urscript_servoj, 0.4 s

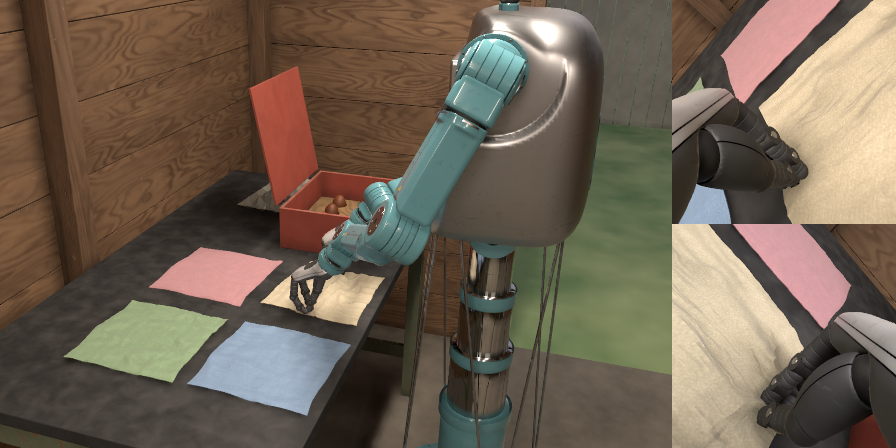R joints 4 11 -37 81 -14 -47 43, 387 -112 817, 0 0 -100, 100 7 0, 0, tips 15 32 124, 21 45 124, 3 47 125. L joints 25 22 -74 79 -8 -51 74, 391 93 817, 0 0 -100, -99 11 0, 0, tips 13 -48 124, 23 -47 125, 3 -51 125. Torso joints 500. Base. Camera -47 1406 1618, 25 -88 -39, -96 -28 1
servoj([0.0685, 0.1938, -0.6507, 1.4209, -0.2513, -0.8201, 0.7568]) # right
rq_move(255) # right
set_thumb([0.015, 0.032, 0.124]) # right
set_index([0.021, 0.045, 0.124]) # right
set_middle([0.003, 0.047, 0.125]) # right
servoj([0.4364, 0.3841, -1.2890, 1.3843, -0.1309, -0.8943, 1.2956]) # left
rq_move(255) # left
set_thumb([0.013, -0.048, 0.124]) # left
set_index([0.023, -0.047, 0.125]) # left
set_middle([0.003, -0.051, 0.125]) # left
set_torso([0.500])
set_base([0.000, 0.000, 0.0000])

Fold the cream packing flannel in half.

servoj([0.0685, 0.1938, -0.6503, 1.4156, -0.2529, -0.8155, 0.7582]) # right
set_thumb([0.019, 0.066, 0.109]) # right
set_index([0.018, 0.026, 0.113]) # right
set_middle([0.006, 0.036, 0.118]) # right
servoj([0.4259, 0.3971, -1.2870, 1.4309, -0.1460, -0.9268, 1.2974]) # left
rq_move(118) # left
set_thumb([0.015, -0.013, 0.125]) # left
set_index([0.021, -0.083, 0.126]) # left
set_middle([0.004, -0.081, 0.125]) # left
set_base([0.000, 0.000, -0.0001])
